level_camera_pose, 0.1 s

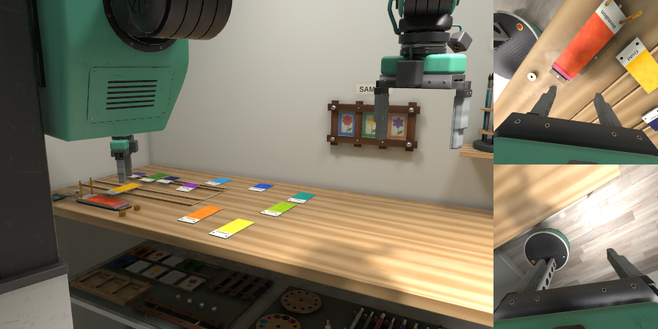R 261 103 643, 0 100 0, 66 0 -75, 110. L -394 326 1307, 1 100 0, -2 0 100, 68. Base. Camera 424, 0 22 98, 100 1 0
R565526411500600500566500425110 L401581577501600500498500600068 B500500500

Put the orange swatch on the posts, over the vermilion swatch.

R565526410500600500566500425110 L417583571501600500474500596068
